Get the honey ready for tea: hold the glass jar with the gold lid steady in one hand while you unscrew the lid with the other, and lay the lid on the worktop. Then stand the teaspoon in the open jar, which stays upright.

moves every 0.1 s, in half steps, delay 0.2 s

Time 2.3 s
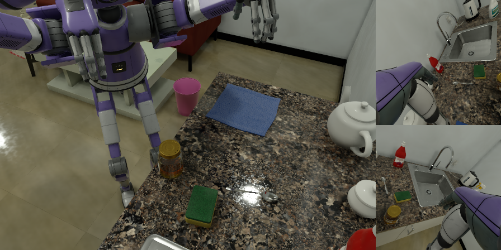C546 R452588385500600500535500406096t515488623i521606624m504606625r487607622e376573399 L536582413500600500466500594096t515512623i521394624m504394625r487393622e553586484

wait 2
Ri501500500r500489501
Ri502500500m501500500r500458494
Rm502500500r502436467
Rm502500500r503447447
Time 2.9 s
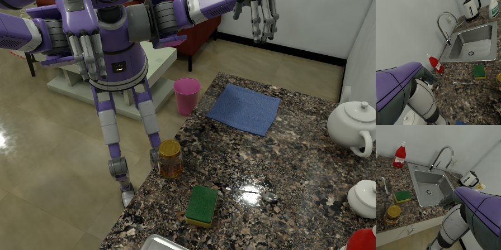C546 R452588385500600500535500406096t515488623i521606624m504606625r487605622e376573399 L536582413500600500466500594096t515512623i521394624m504394625r487393622e553586484

Ri501500500r502475456
Rr501495477
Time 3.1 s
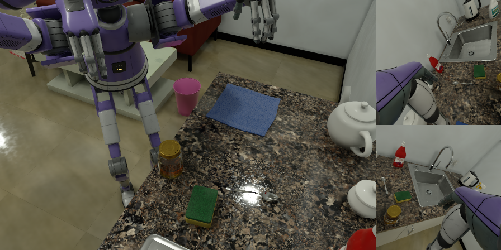C546 R452588385500600500535500406096t515488623i523605624m505606625r488565615e376573399 L536582413500600500466500594096t515512623i521394624m504394625r487393622e553586484

Rr500499493
Rr500500495 Lm500501500r500501500
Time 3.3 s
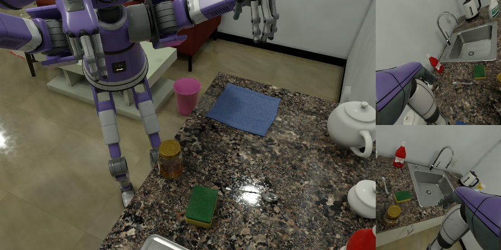C546 R452588385500600500535500406096t515488623i523606624m506606625r490540575e376573399 L536582413500600500466500594096t515512623i521394624m504394625r487393622e553586484

Rr500501496 L496516495496498507500t500496501i500505501m500505500r500505500
L489540487493496519500
